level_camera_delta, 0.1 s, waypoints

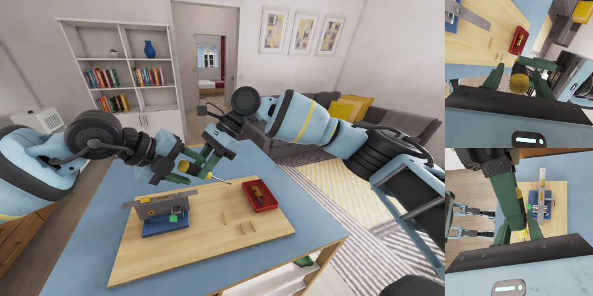R -61 251 313, -57 75 -32, -49 0 87, 32. L -75 244 304, 64 67 37, 58 -74 33, 60. Base. Camera 507, 0 51 86, 100 0 0

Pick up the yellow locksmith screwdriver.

R493493496499500501468 L500501500500500501500 B500500500
